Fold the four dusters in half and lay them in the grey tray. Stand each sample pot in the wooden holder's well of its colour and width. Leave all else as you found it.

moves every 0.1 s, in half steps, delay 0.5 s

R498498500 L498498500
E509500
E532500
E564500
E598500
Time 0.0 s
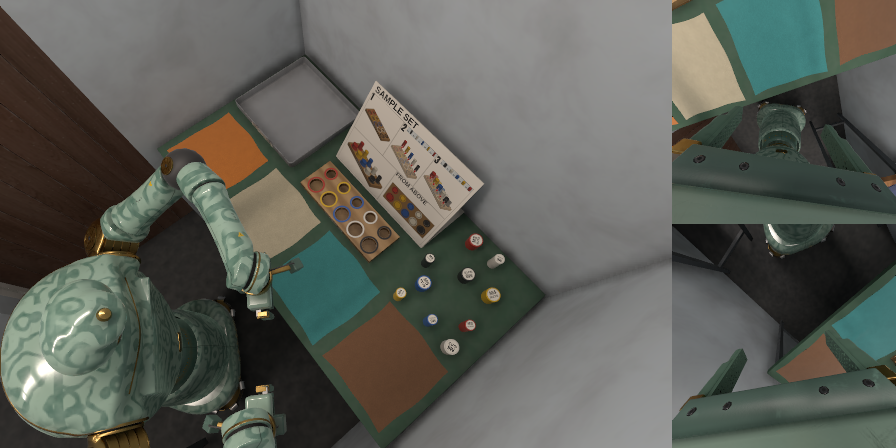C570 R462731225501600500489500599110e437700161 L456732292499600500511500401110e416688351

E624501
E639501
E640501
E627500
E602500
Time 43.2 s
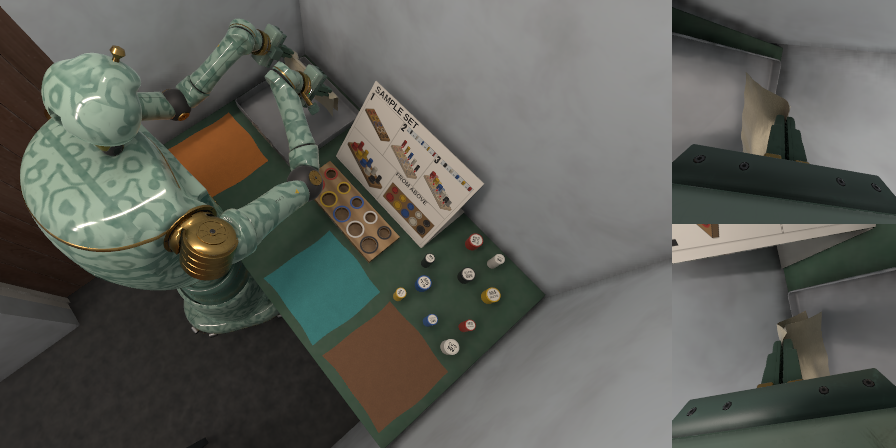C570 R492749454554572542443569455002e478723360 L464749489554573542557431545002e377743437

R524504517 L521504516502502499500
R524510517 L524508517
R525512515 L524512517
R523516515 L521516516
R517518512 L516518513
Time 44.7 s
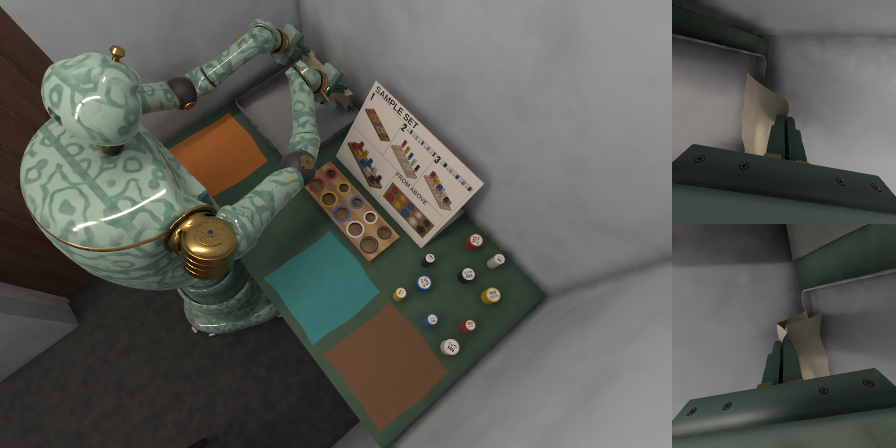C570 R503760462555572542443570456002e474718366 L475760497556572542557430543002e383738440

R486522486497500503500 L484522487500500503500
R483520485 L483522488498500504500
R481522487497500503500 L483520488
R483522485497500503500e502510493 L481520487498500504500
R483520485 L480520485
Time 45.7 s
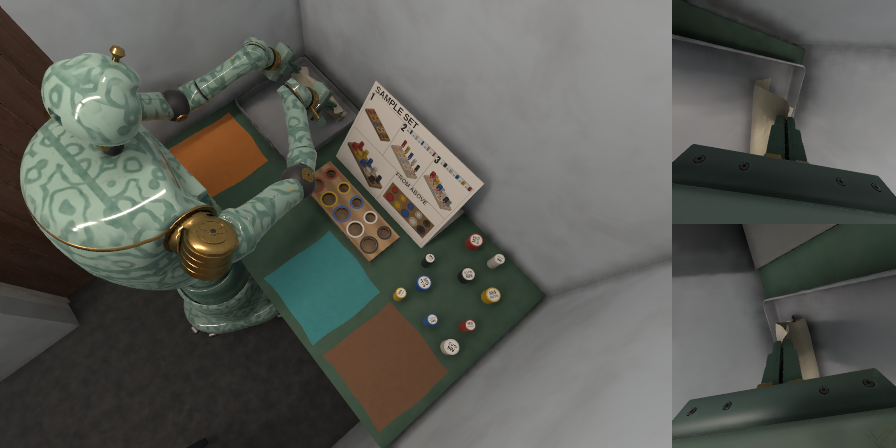C570 R493773455552576540440565454002e473727361 L466773490552576539561435546002e375746435

R481518487497500503500 L481520487498498504500
R480520485497500503500 L480518485
R480520485498502504500 L480518485498500504500
R480518485498502504500 L480518485
R480518485497500503500 L481520487497500503500e482506497
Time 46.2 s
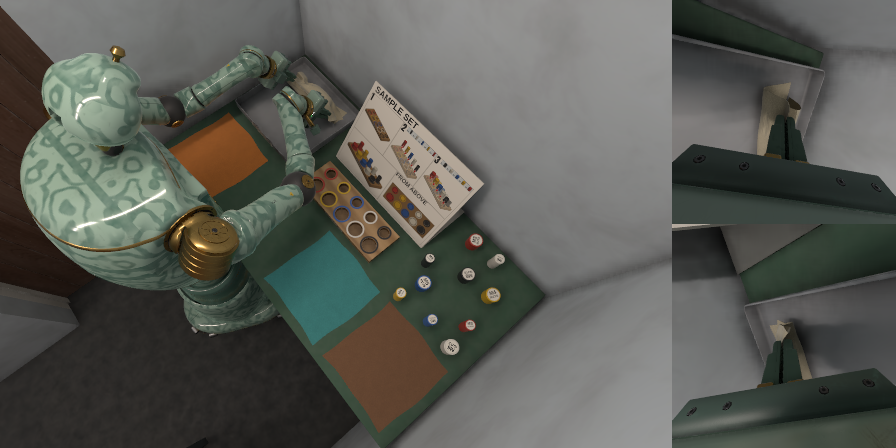C570 R489778451550578538438563453002e473731358 L461778486550578538562437547002e370749433

R483516485497500503500 L483516488497500503500
R486514489497500503500 L484514487498500504500
R488512489 L486512489
R488508492498500501500 L489508493498500501500
R492506493 L491506495498500501500
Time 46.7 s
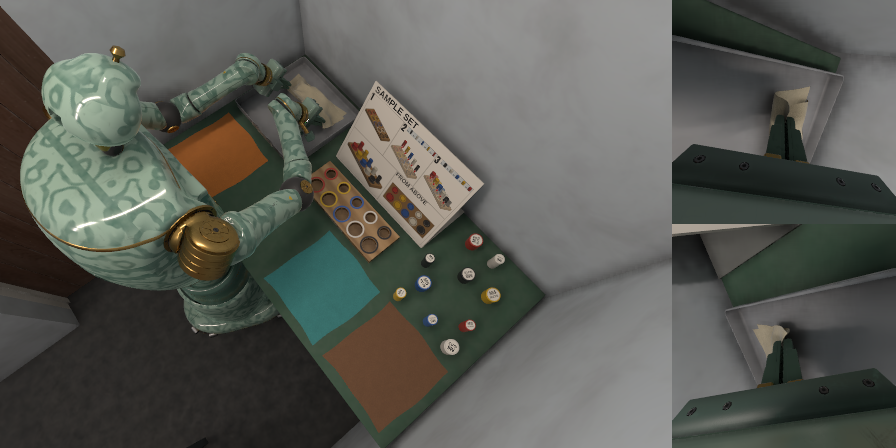C570 R484784448548580536436560452002e471734356 L456783483548580536563440549002e366752430

R493504495498500501500 L492506496
hold
R499500498
hold
hold
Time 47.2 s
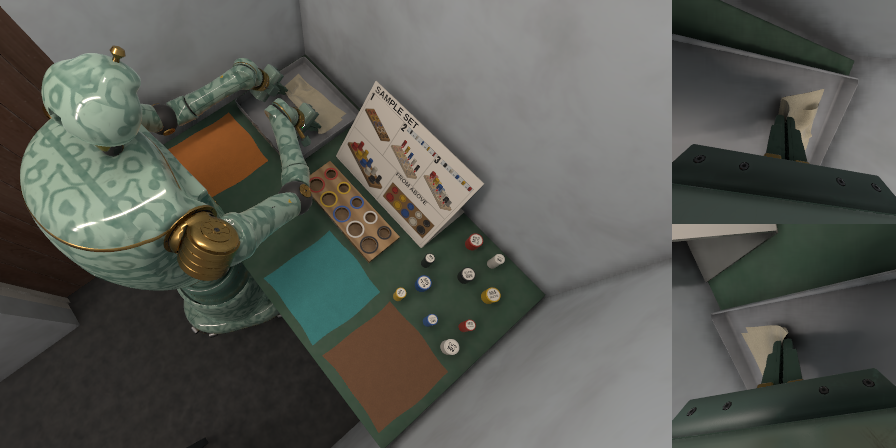C570 R481787445546582535435558451002e470736355 L453786480546582535565442549002e363753429

hold
hold
hold
R497498500
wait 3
R497498500500500500507 L496498501498500501510
R497496500500500500514 L496498501498500501514
L496496501
R499498498500500500508 L497496500500500500508
R497498500 L496496501
R496498498
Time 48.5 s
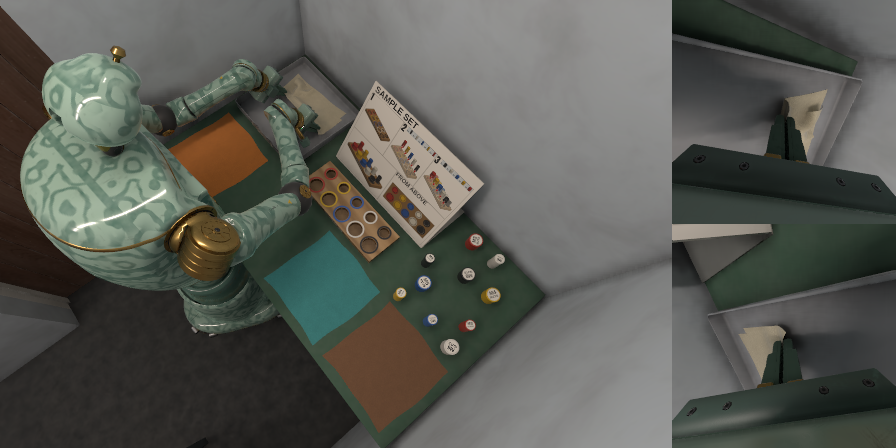C570 R480787445546582535435557450008e470737354 L453787480546582535565443550012e363753429

hold
hold
hold
R494492499500500500505 L493492498500500500505
R489482496500500500515 L488484494500500500515
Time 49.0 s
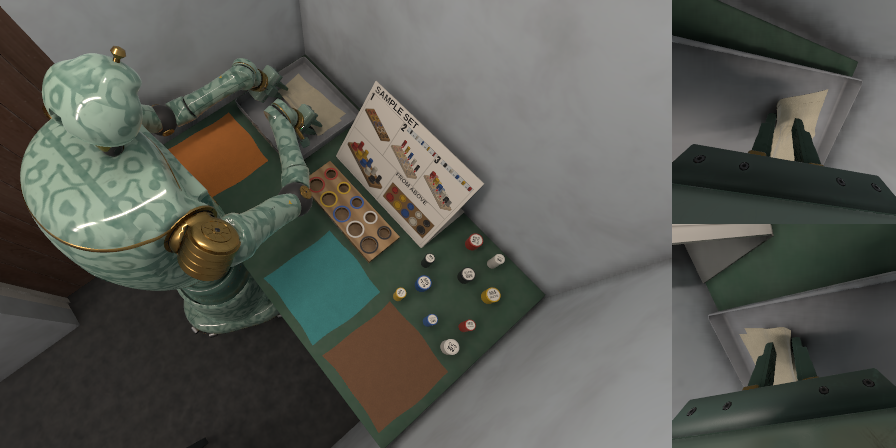C570 R480786444546582535435557450024e470737354 L452786480545582534565443550024e363753429

R482472491 L481474489
R478464489500500500506 L477466488500500500506
R480460491e506500495 L478460489
R484458493498500501500e507496499 L485458491
R489458493497500503500 L489460493498500504500
R492458493495500504500 L494458492497500505500e516494507
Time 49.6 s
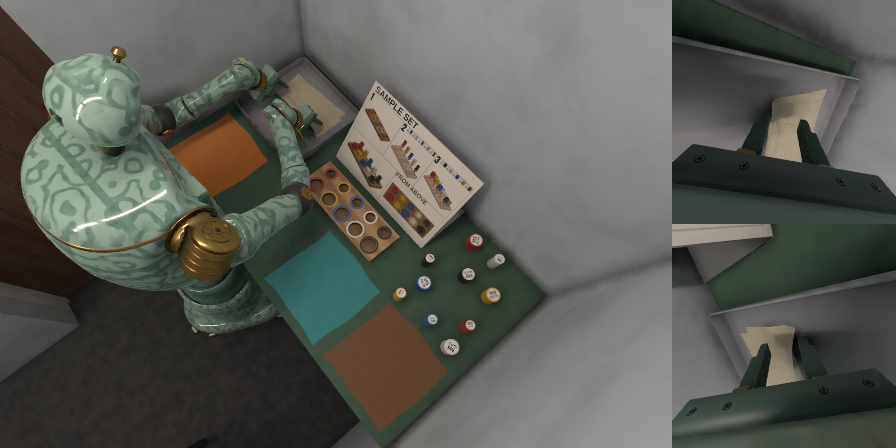C570 R479784443545582535435557450039e471737353 L451784479545582534565443550039e361754428

R495458491497502505500 L497456490497500505500e519492508
R497454490497502505504 L497452490497498505504e522492505
R497454490495500504500 L497454490495500504500
R498456491495500504500 L500456490495500504500
R499464493 L499464493
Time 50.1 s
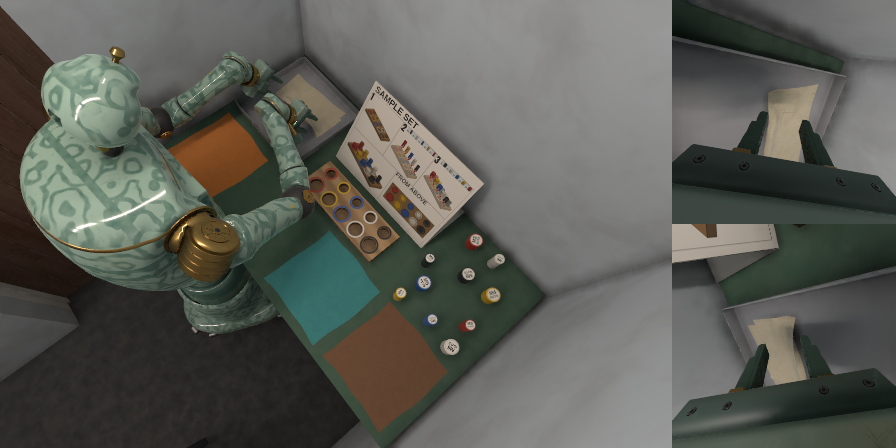C570 R475774441544583534434556450045e472737352 L447774476544583534566445550045e362754428

R499476496500500503500 L501474494498500504500
R497488497498500501500 L499488496
hold
L500498500
hold
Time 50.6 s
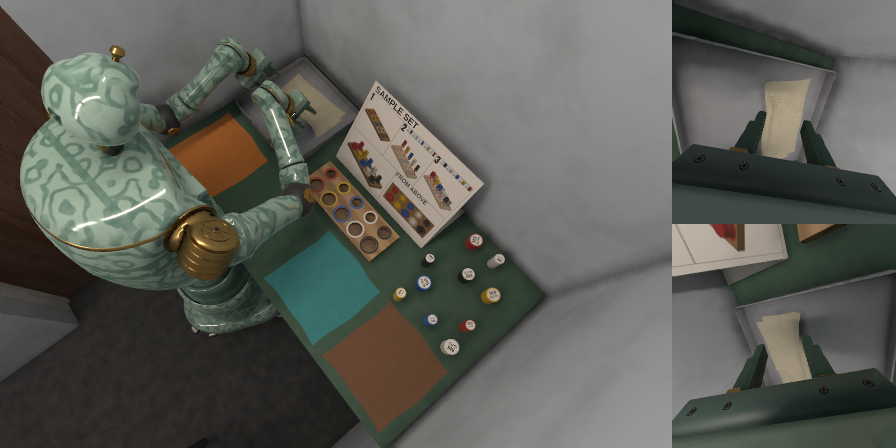C570 R475761438540586531431551448049e472736354 L446761473541586531568449552049e368752429

hold
hold
R504498492 L506500498502500499497
R508498481 L514500499
R513500469 L524500498502500496496
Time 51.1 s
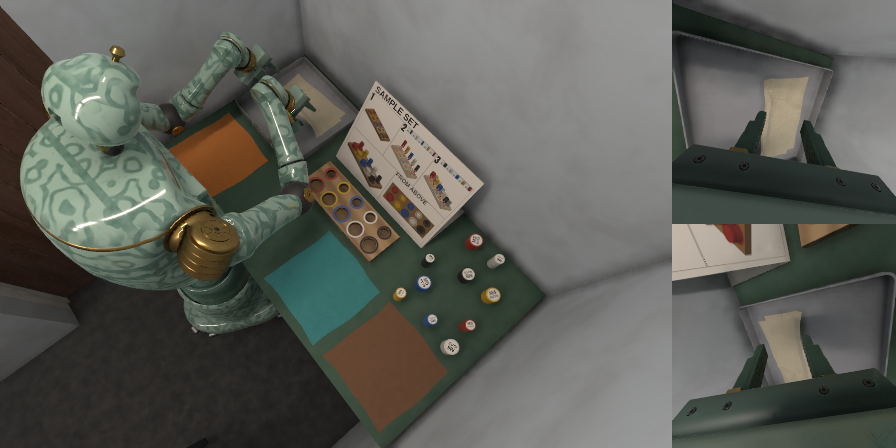C570 R474760438540587530431550448049e471736354 L446760473539587530569450552049e370752429

R517498463502500499500 L532500495503500495489
R522498454 L539502494505500493500
R526498446502500499500 L546504493505500493492
R526500443 L551506493505500493500
R527500445500500497500e527512450 L551508490505500493493
R524500447 L550510488505500491500
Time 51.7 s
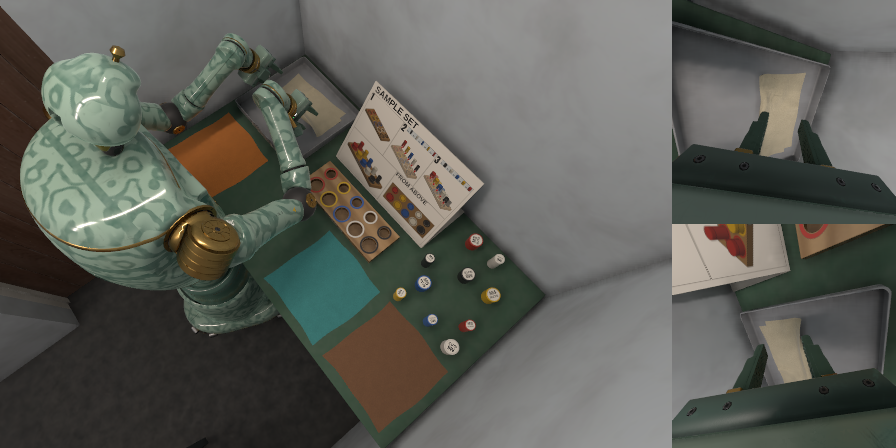C570 R478759431540586531431551448049e474739349 L452760472542585532568447551035e372751429

R524500450500500497500 L550512488505500491495
R522500454 L548512487505500493500
R523500456 L547512485503500495497
R523500458 L549516484503500495500e522488498
R523500461500500497500 L547520482
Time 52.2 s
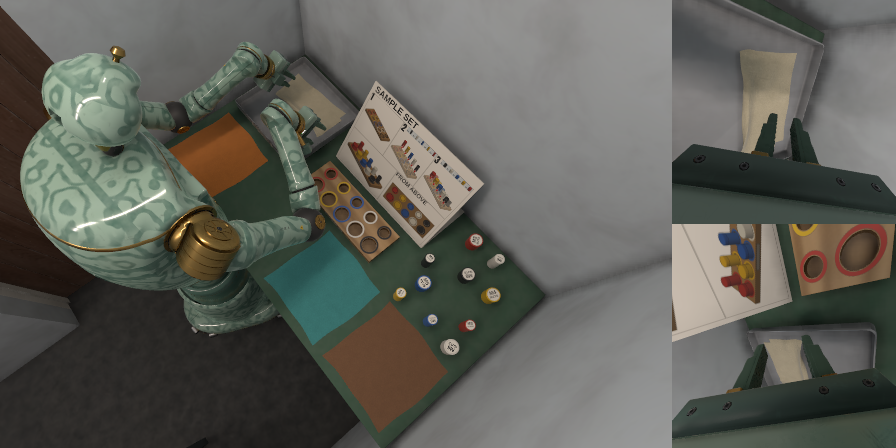C570 R485760416541585532432552449049e480743336 L466762470547580536564441549015e377749428

R523500461 L546524481503500497500
R523502461 L545526479502500496496
R521502462 L545528476502500496500
R519502464500500500500 L545530476502500496500
R518500468 L544534475502500496500
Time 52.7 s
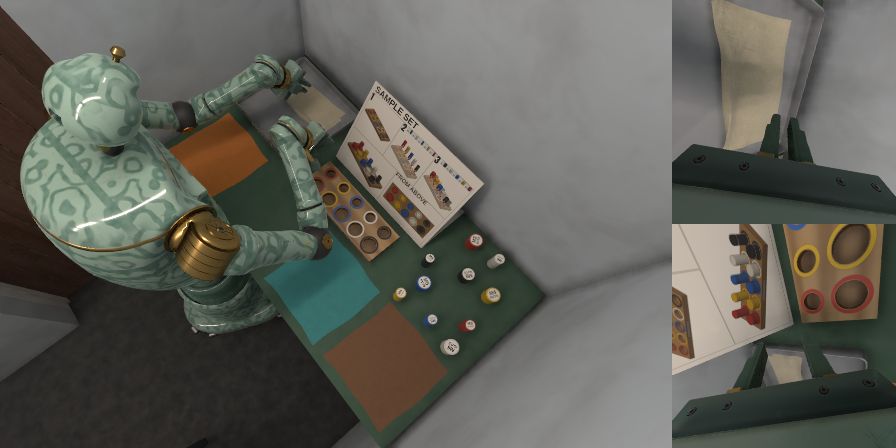C570 R490760406543584532433554449049e484744324 L478766466550578538562437547012e384747427

R517502471 L543536473503500497494
R515502475 L538532477503502497500
R515500480 L530526480
R510500487502500499500 L521520485
R505500491 L515514490500500497500
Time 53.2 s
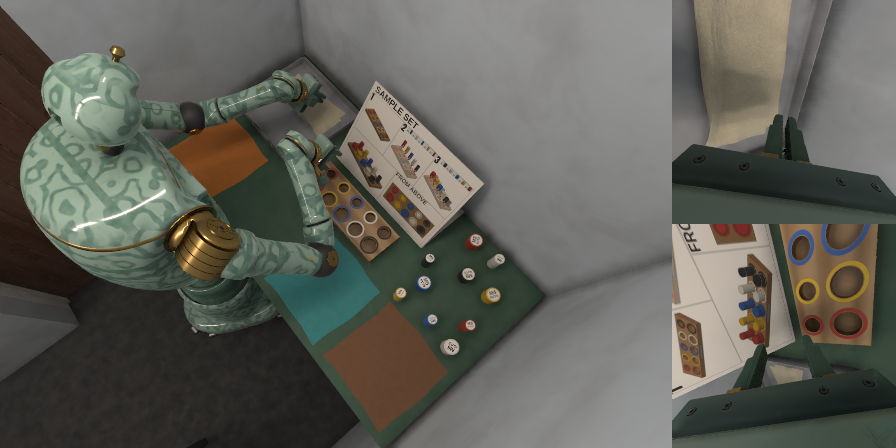C570 R496760396543584533433554449049e488743313 L491776459552575540560434546000e391744423

L508506494
hold
hold
L497500500
hold
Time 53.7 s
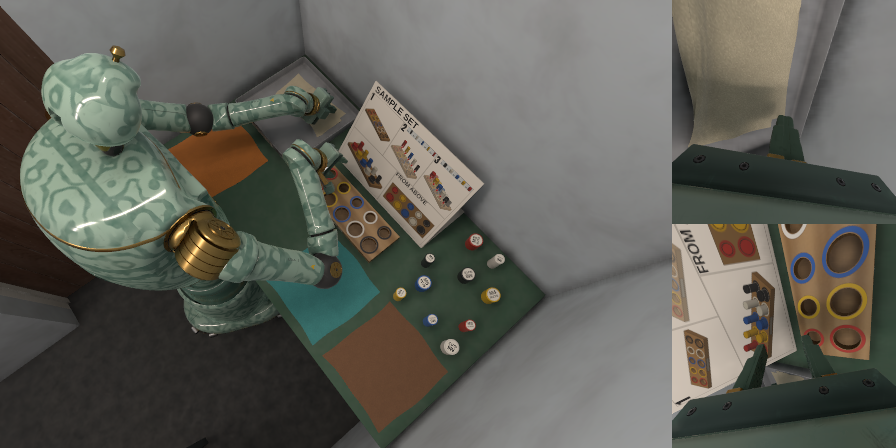C570 R500761391543584533433555449049e490741307 L498782455554574540559433545000e397741420

L500504500
L500506500
L500506500
L499508498
L499508498
L499508498
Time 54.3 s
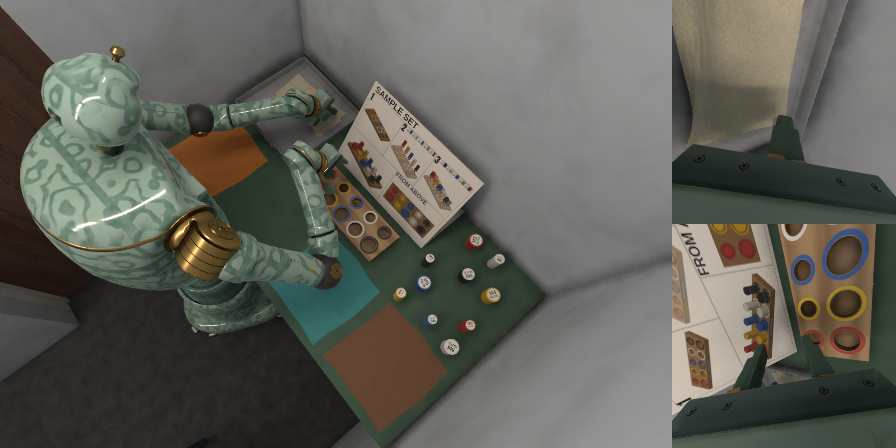C570 R499761392543584533433555449049e490741307 L498782455554574540559433545000e397741420

L500508500501500502500e502496506
L498508501
L498506501
L499506498
R499500498 L499506498
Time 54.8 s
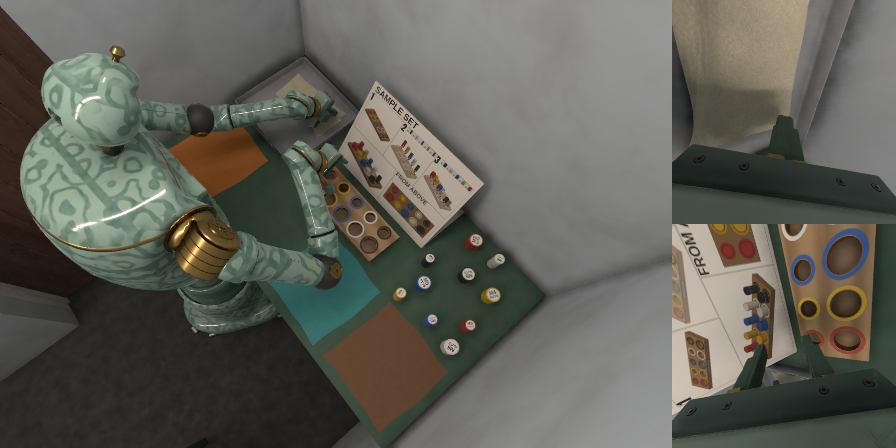C570 R499761392543584533433555449049e490741307 L498784455554574540559433545000e397741420

L500508500
L500508500
L500508500
L500508500
L498506501
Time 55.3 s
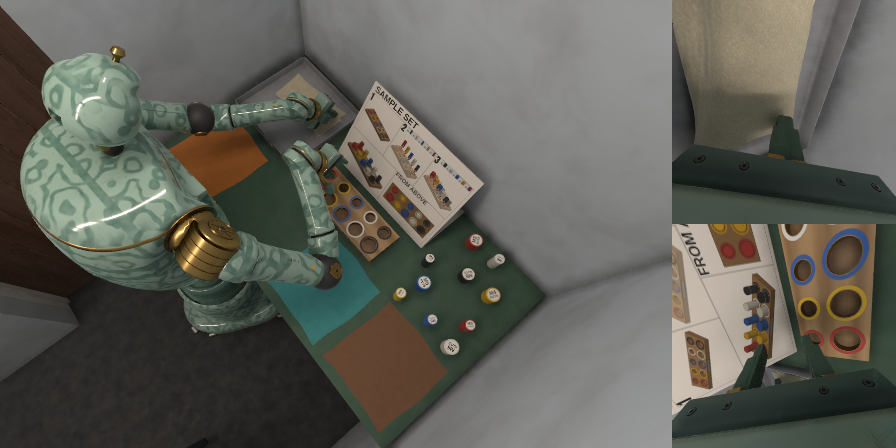C570 R499761391543584533433555449049e490742307 L498787455553574541559433545000e397740420

L497498500
hold
L500500500
hold
hold
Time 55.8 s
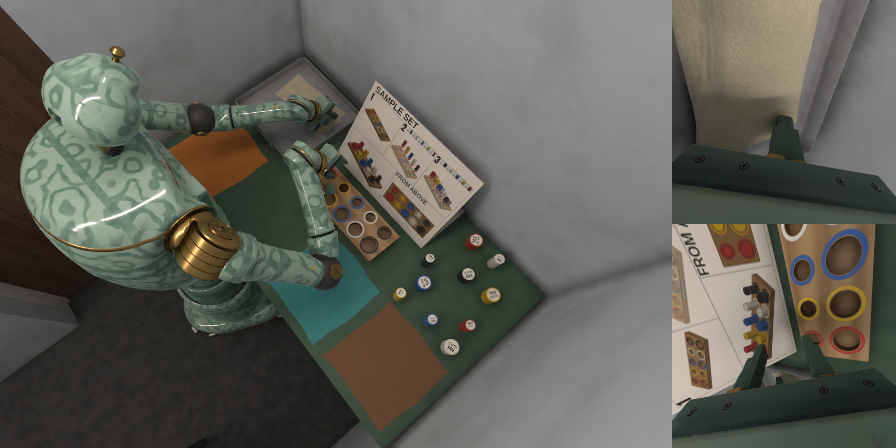C570 R499761391543584533433555449049e490742306 L498788455554574541559433545000e398740420

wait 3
L498500501
L500500503
L502502506
L505502506
L504500505
L502500506
L502500506
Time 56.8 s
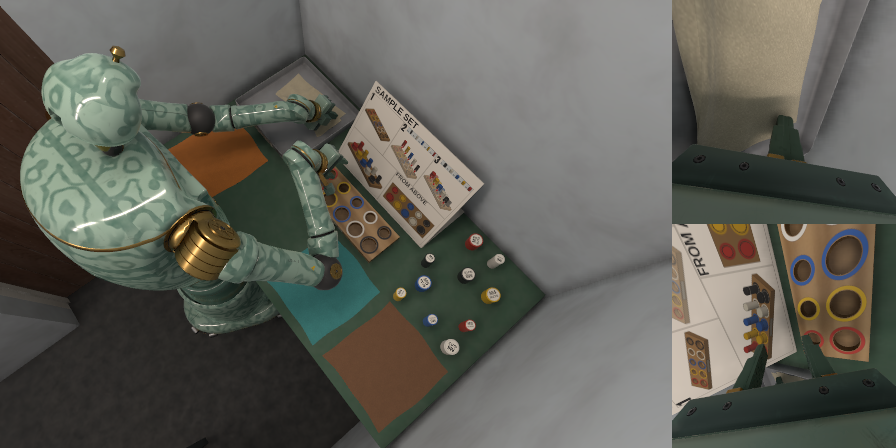C570 R499761391543584533433555449049e490742306 L498788455553574541559433545000e398740420

L502502506
L503502507
L503500507
L502500506
hold
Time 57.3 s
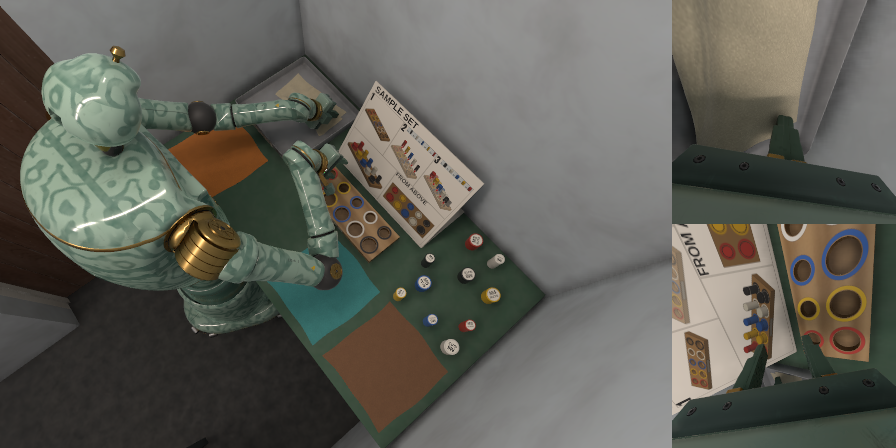C570 R499761391543584533433555449049e490742306 L499788457553574541559433545000e399739420

L500500500
hold
hold
L500492500498500501500
R498500501 L499482498498500501510
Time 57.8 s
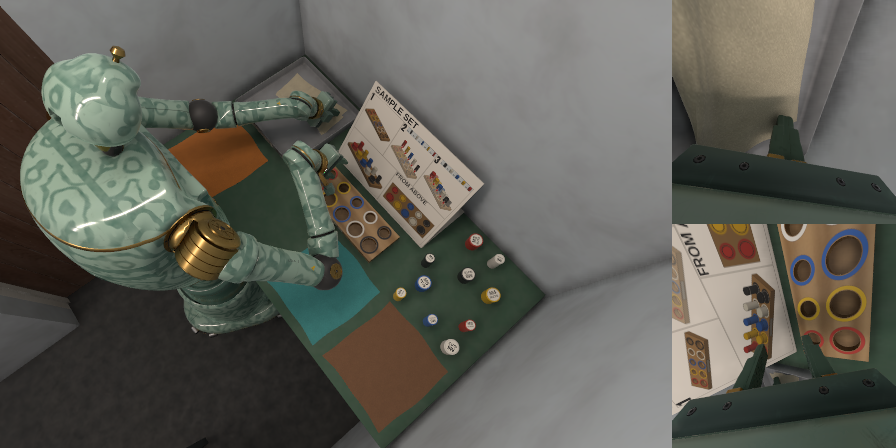C570 R499761391543584533433555449049e490742306 L500788458553574541559433545000e400737421

R497500505 L499470498498500501507
R496498508 L496466498497500503504
R493500513498500501500 L490466500497500505500
R487502519497500503500 L483470504495500507504
R481502528497500505500 L469472510495498507500
R478502533497500505497 L456474515493498508505
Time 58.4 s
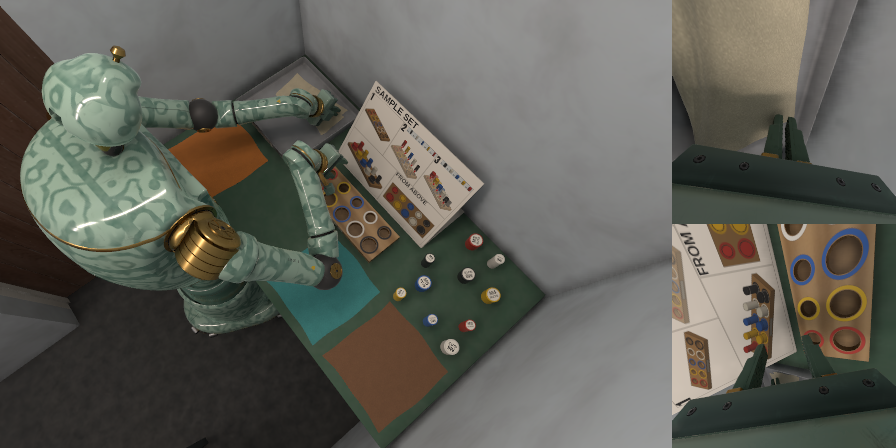C570 R499761392543584533433555449049e490742307 L500784458552575540560434546005e400737421

R473502540497500503500 L447476520493500508500e468518518
R468504544497500503500 L439478523493500508504
R468506549497500505500 L433478526493500508500
R468506552497500505500 L430482528493500511505
R469506554498500504500 L429486529493500511500
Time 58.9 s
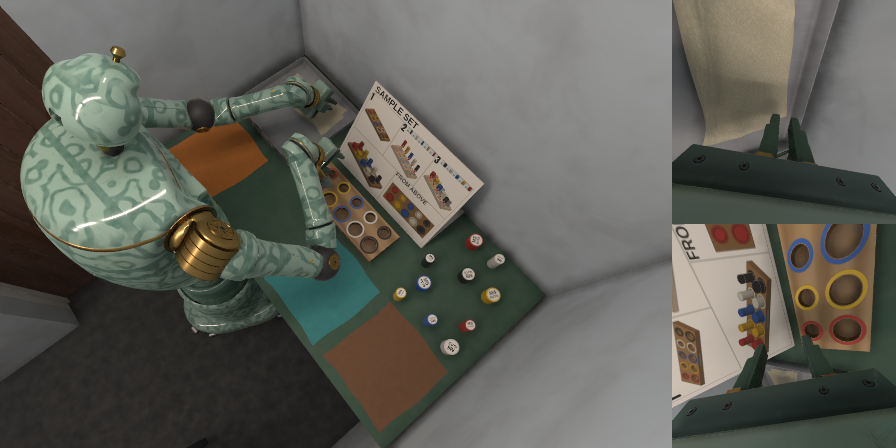C570 R495762399540586531431551448046e488743315 L492777461548580536563440549019e397740423

R469506554498500504497 L431488530493500508505e464512516
R474506554498500504497 L436494526493500508500e469510515
R479508553497500505500 L442496524495498509500e477506513
R485512551495500507500 L451500519493498511500
R486514550496500508500 L459502516492500512504
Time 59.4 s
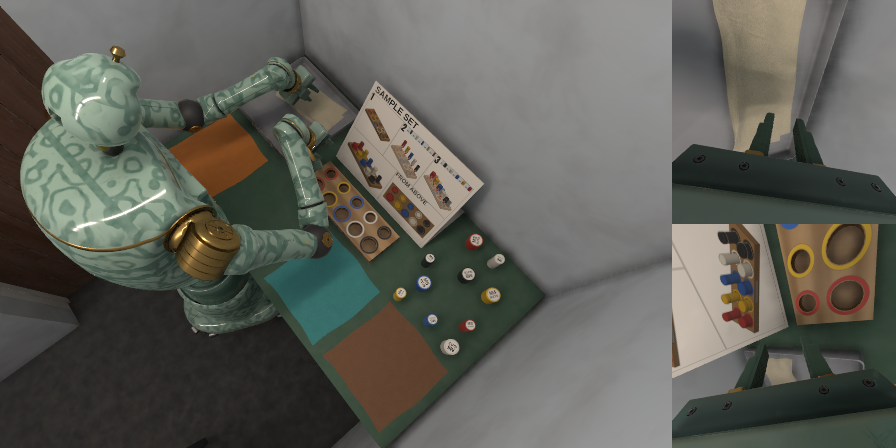C570 R487763411537588528430547447046e482743330 L476772467542585532568448552028e387745426

R488518548496500508500 L460506514490500510500
R489522550495500509500 L463508515490500510500
R491528549493500508497 L464510513492500512500
R492528548495500507500 L469510512493500511500
R494526541496498508500 L473512509495500509500
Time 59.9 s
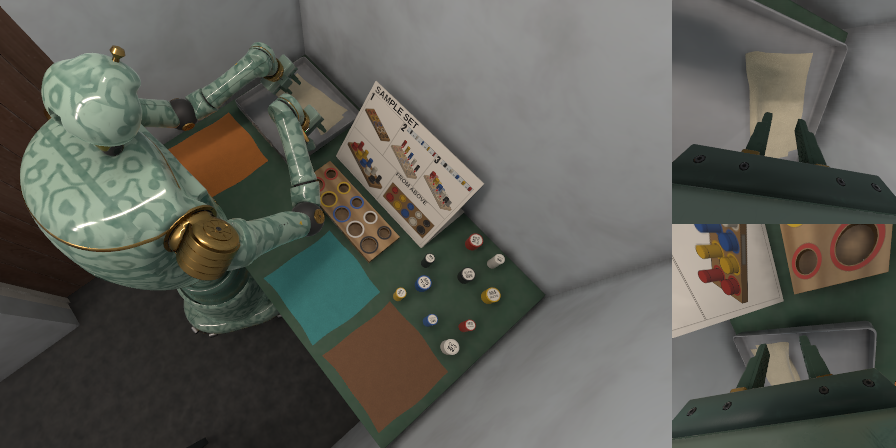C570 R482766426532591524427541445043e477740344 L462772473534590526572457555037e381747429

R496520534498498507500 L479510506495500507503
R497516525498500504500 L485508504495500507500
R499510518 L490506503
R499506508 L494504499
R501502502501500502500
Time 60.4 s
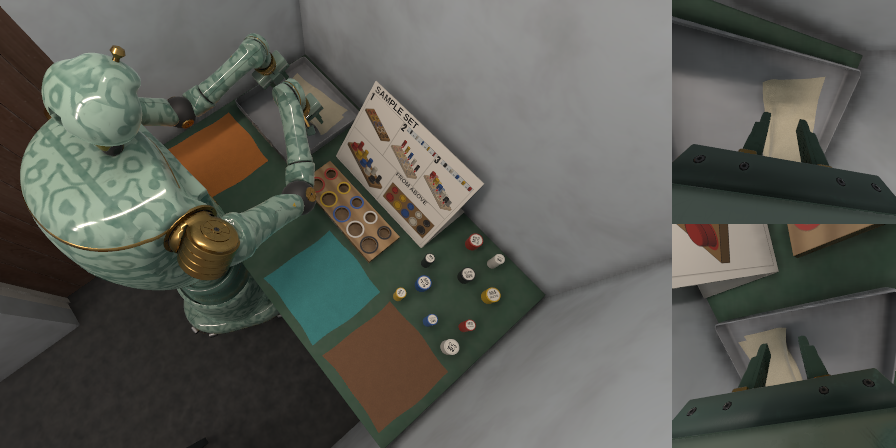C570 R480773439525595519425532442040e472733356 L453774477526595520575467557037e380746431

hold
R502498499500500500500 L500498500
hold
hold
hold
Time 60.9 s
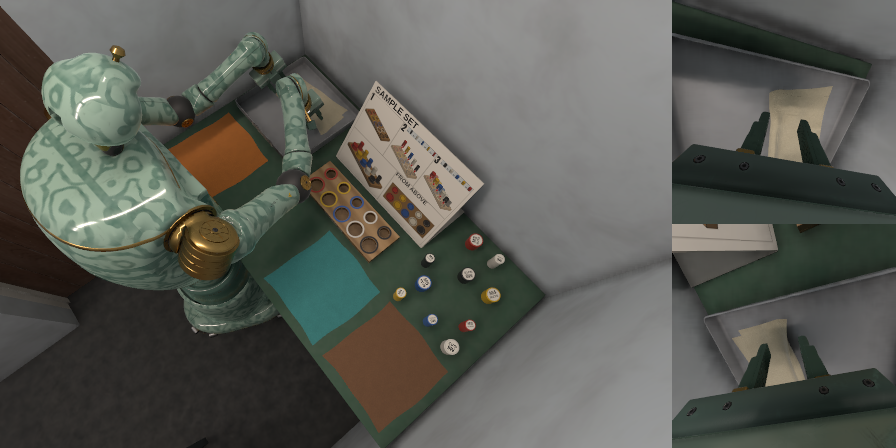C570 R479776443523596518424529442040e470730360 L451776478523596518576471558040e379746431

R501510502498500504497 L500510497495500507497
R504522505495500507494 L499522496490500510494
R506530508493500508500 L499530496490500513500
R506530508493500508500 L499530496489500514500
R508528507495500507500 L498528494489500514500
R508524507497500505500 L498524494492500512500
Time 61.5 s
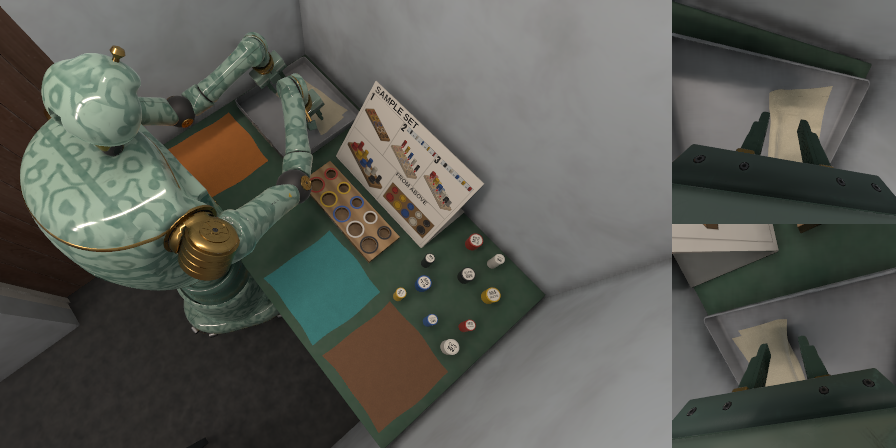C570 R480777443522596517424528442037e470730361 L451777478521596516577473558037e380746431

R504516502498500504500 L499514496495500507500
R500504500500500503497 L500504500498500501497
R499498498500500500497 L500500500500500500497
L499498498
hold
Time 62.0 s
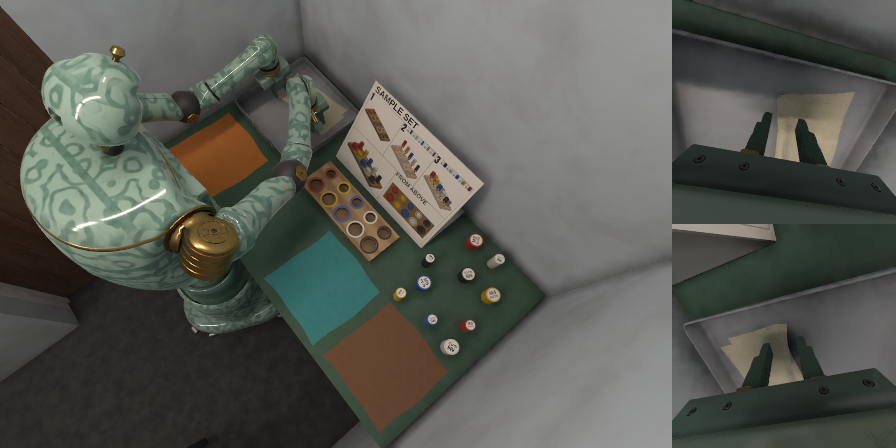C570 R482785445516598512422520441034e466725366 L451785476509599507579489560034e386742433

hold
hold
R500502500 L500502500
R500506500 L500506500
R500506500 L499508498
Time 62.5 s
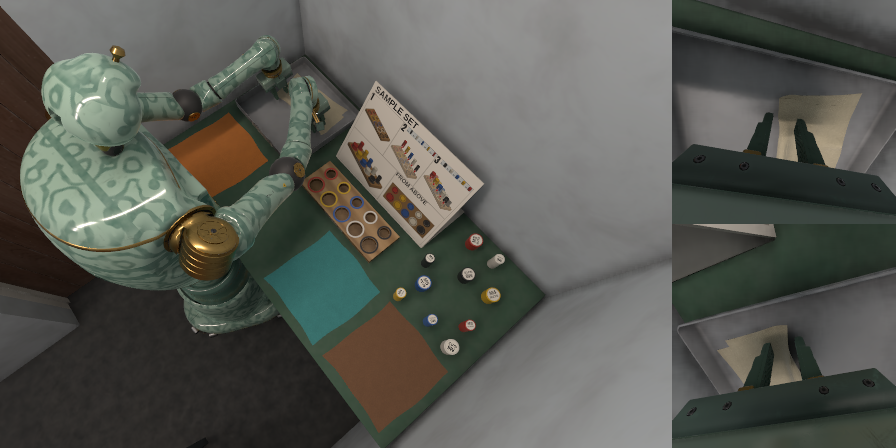C570 R482785445515598511422519441031e466725367 L451786476508599506579490560031e386741433

R499508498 L499510498
R499508498 L500510500
R500510500 L500508500
R500508500 L500508500
R502508499 L497510500
R500508497 L499510498
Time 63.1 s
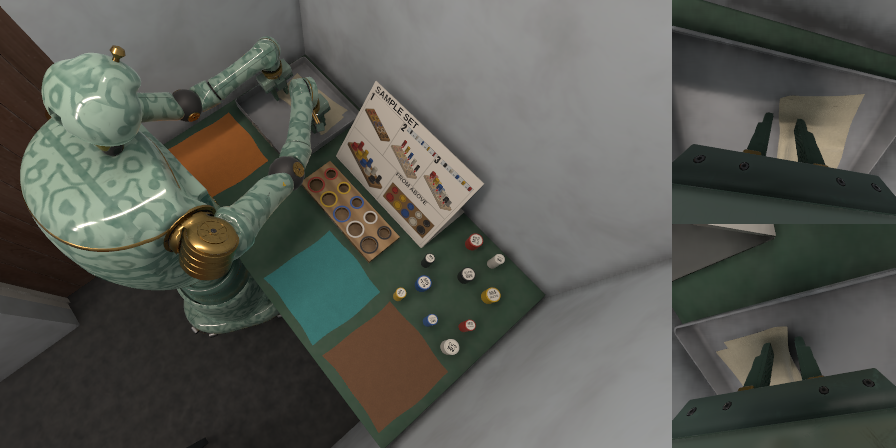C570 R482787445515598511422519441031e466725367 L451787476508599506579490560031e386741433

R499498498 L502494499
hold
L500494500
hold
hold
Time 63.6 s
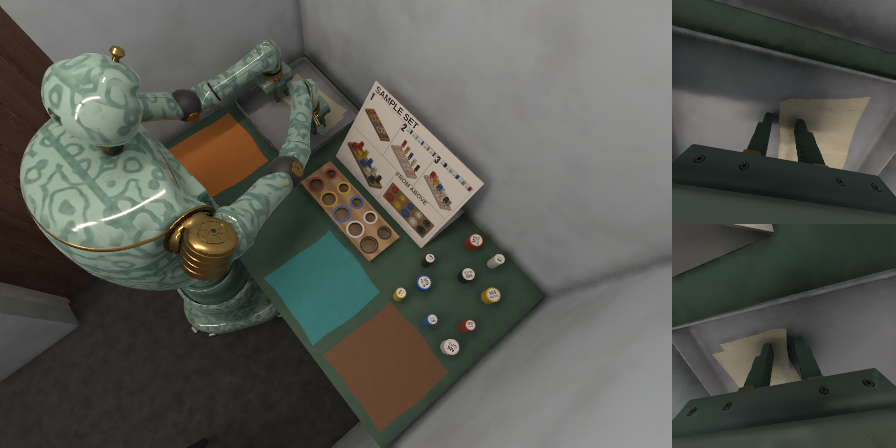C570 R482789445515598512422519441030e465725367 L450790476508599506579490560031e386741433

hold
R502500499 L500500500
R502502499 L499502498
R502504499 L499504498
R502506499 L500506500
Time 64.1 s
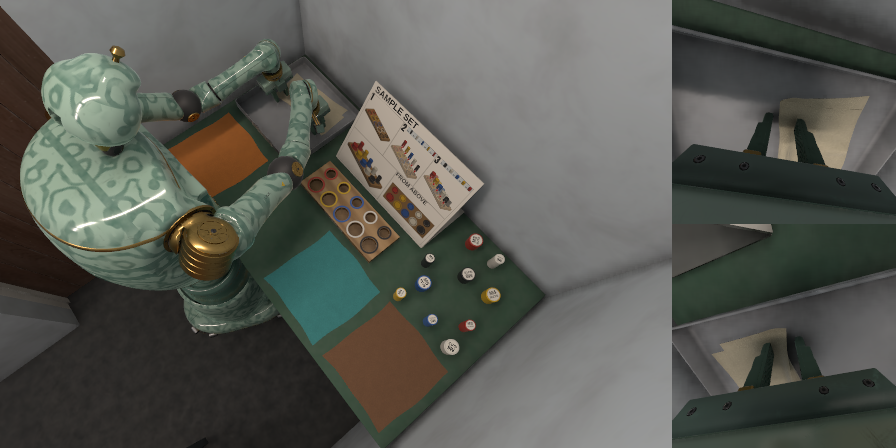C570 R482789445515598511422519441031e465725367 L451789476508599506579490560031e386741433

L501506502
R502504499 L500504500
L500506500
hold
R502504499500500500494 L500504500500500500494
hold
R500504500
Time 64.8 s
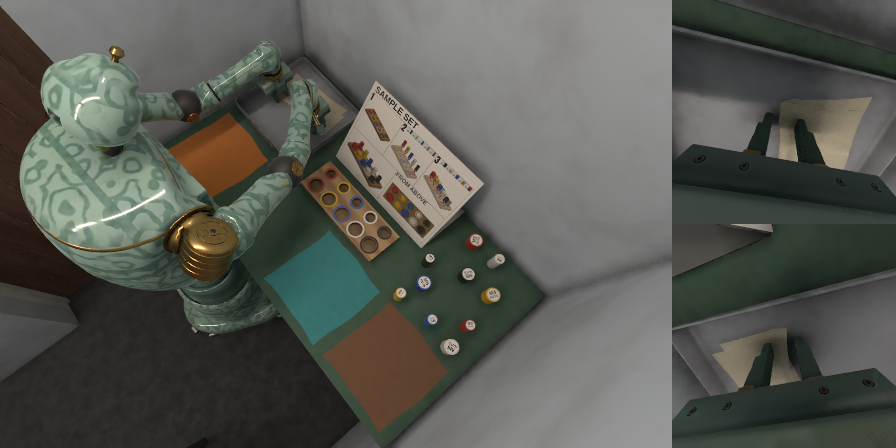C570 R482789445515598512422519441031e465725367 L450790476508599506579490560031e386741433

hold
R500504500500500497494 L500504500502500499493
hold
R500504500500500500500
hold
R500504500500500500494 L500504500501500502495
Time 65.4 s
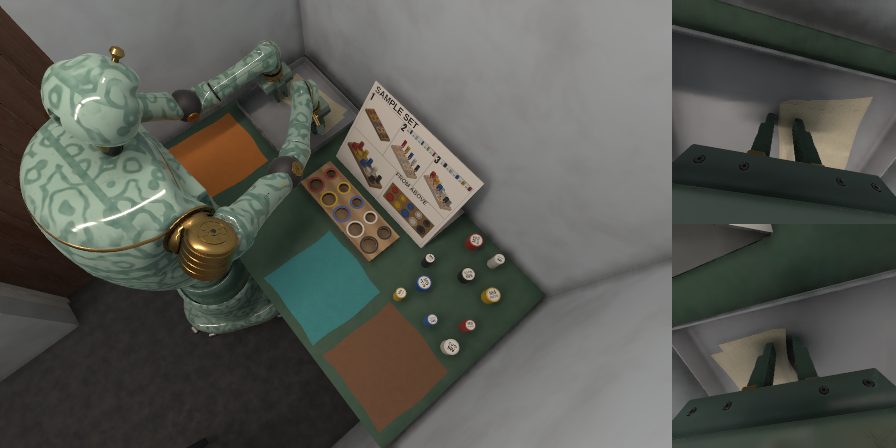C570 R482789445515598512422519441025e465725367 L450790476508600506579490560026e386741433

hold
L500504500500500500500
hold
R500504500500500500494 L500506500500500500493
R500504500500500500494 L500504500500500500493
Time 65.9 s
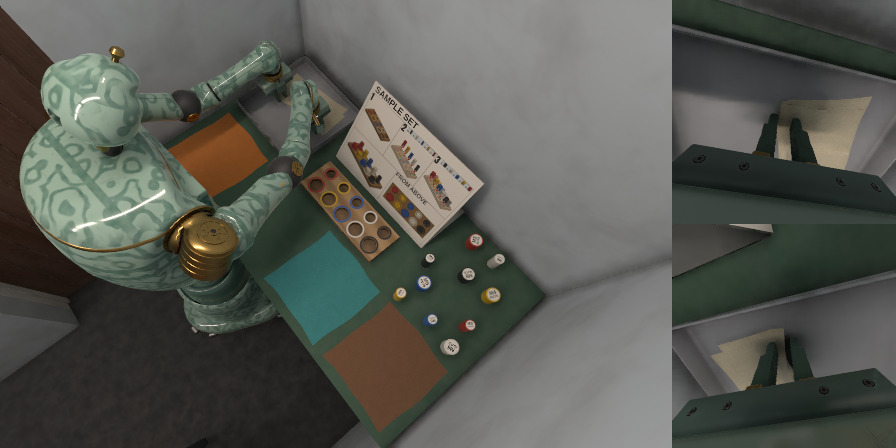C570 R482789445515598512422519441013e465725367 L451790476508599506579490560014e386741433

L500504500500500500495
R499504498
hold
hold
hold
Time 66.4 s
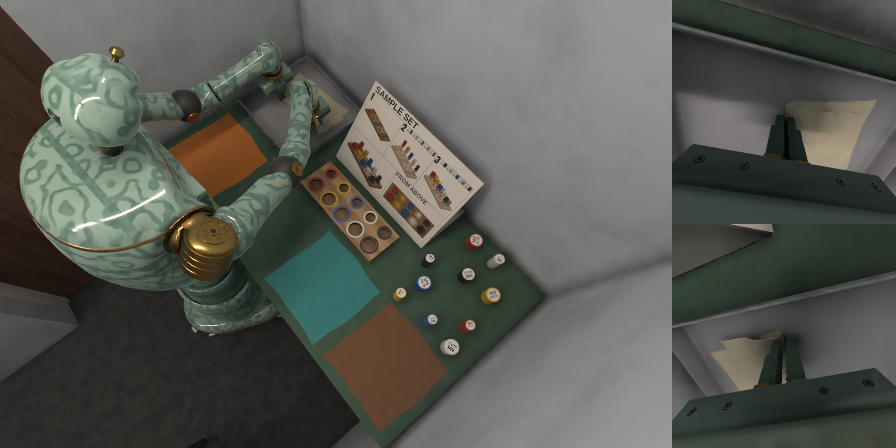C570 R482789445516598512422519441007e465725367 L451790476508599506579490560000e386741433

hold
L499506498
hold
R499504498 L500504500
hold
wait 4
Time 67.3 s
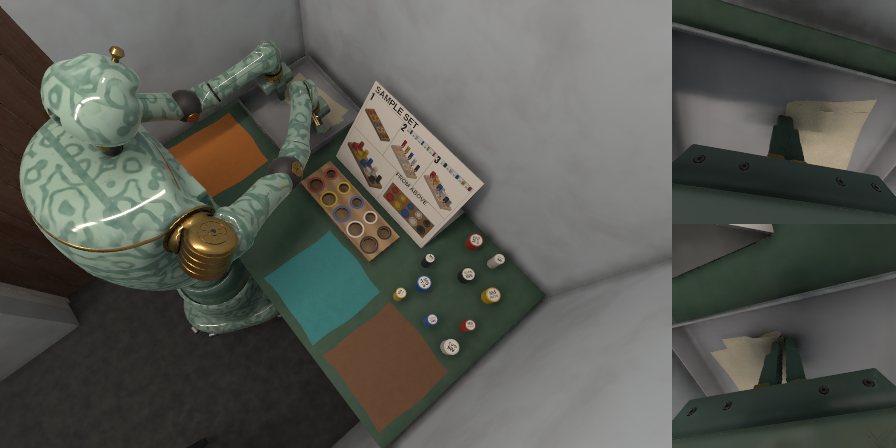C570 R482789445516598512422520441006e465725367 L451790476508599506579489560000e386741433

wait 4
L499506498
hold
L499504498
hold
hold
hold
L500506500
hold
L499504498
R500504500
hold
R499504498500500500495
hold
hold
L500506500
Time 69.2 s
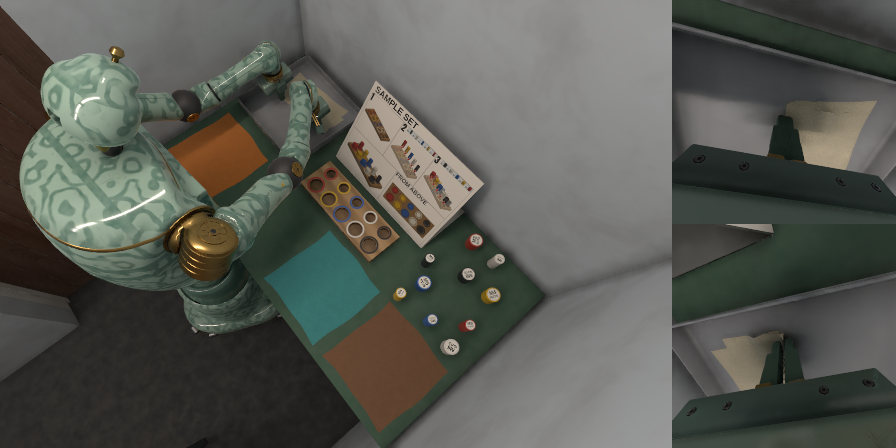C570 R482789445516598512422520441004e465725367 L451790476508599506579489560000e386741433

R499504498500500503500
hold
hold
L500494500498500501500
L500486500498498504510
L500484500497498505506
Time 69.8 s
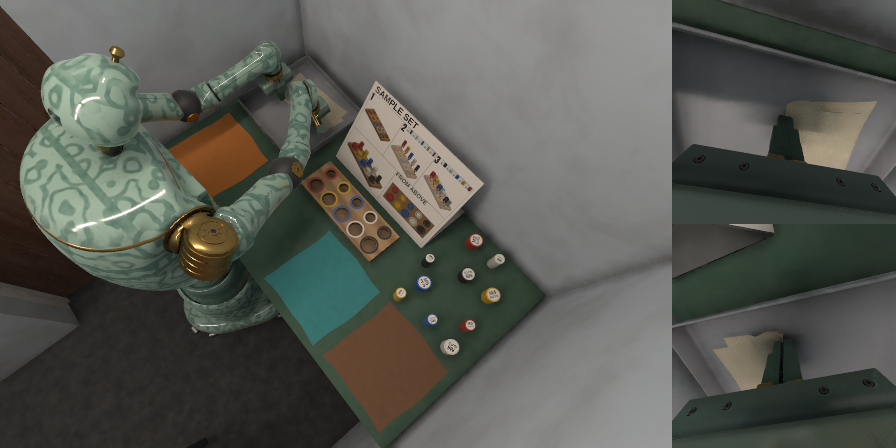C570 R482789445516598512422520440002e465725367 L451790476508599506579489560000e386741433

L500490500497500505505
L503494503497500505500
L505498503495500507512
L505502503495500507500
L508502504497500505511
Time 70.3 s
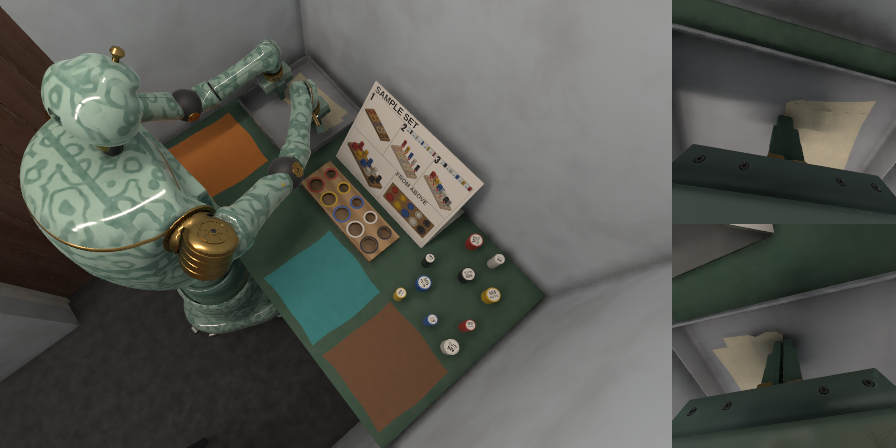C570 R482789445515598512422519440002e465725367 L451788476506600505579492561002e387740433

L509502505497500505500
L507502505495500504500
L504502505497500503500
L501500502
hold
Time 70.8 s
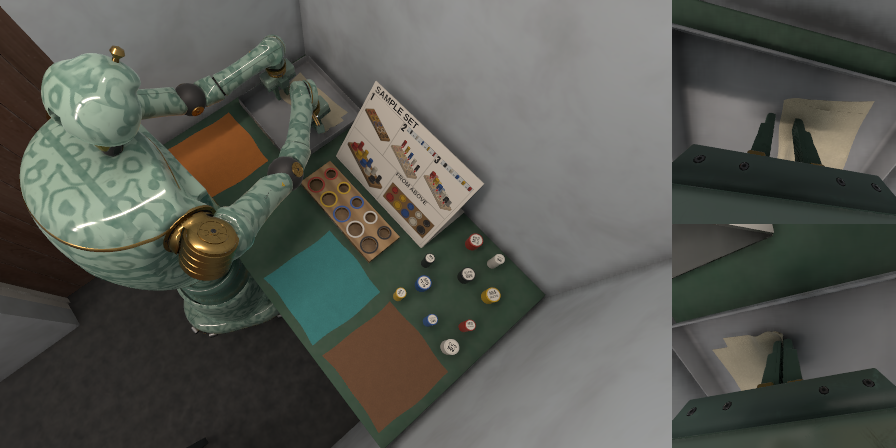C570 R482789445515598512422519440002e465725367 L452788477501600501579498561036e392735435

hold
hold
hold
hold
L500500500
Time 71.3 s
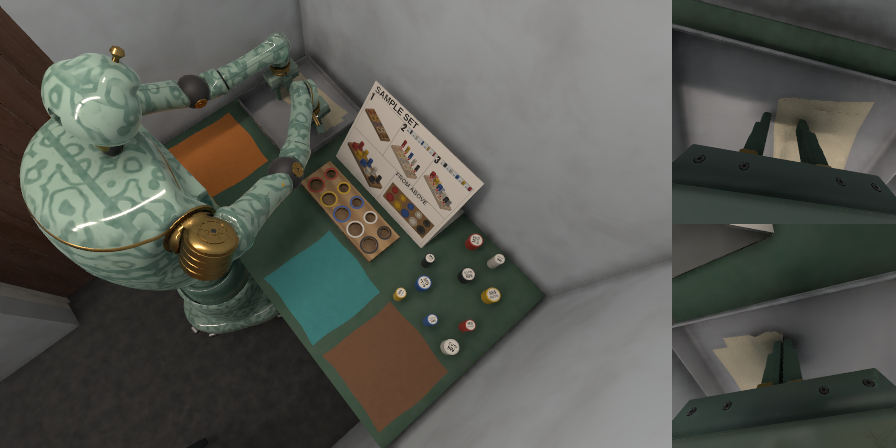C570 R482789445515598512422519440002e465725367 L453789478498600499579502561036e395730437

hold
hold
L500500500
L500504500
L500506500
L500508500
L500508500
L500508500
R500500500500500500500 L500500500
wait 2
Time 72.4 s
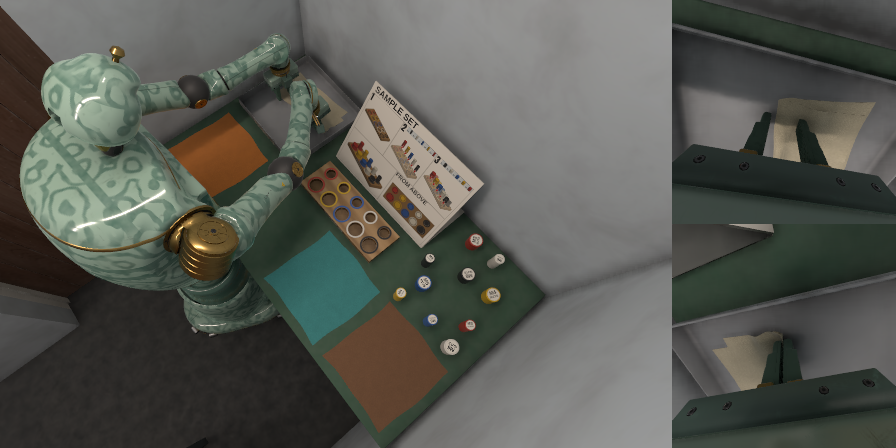C570 R482789445515598512422519440002e465725367 L453790478498600499579502561036e395730437

hold
hold
hold
hold
hold
